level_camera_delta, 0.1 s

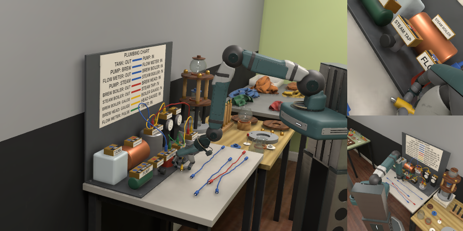R 82 776 1804, -11 99 8, -99 -12 10, 2, tips 18 34 106, 18 58 108, 7 43 66. Base. Camera 777, 2 27 96, 100 -6 0

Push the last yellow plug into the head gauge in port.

R512492498500500500498t502519489i504483488m500501498 B500500500
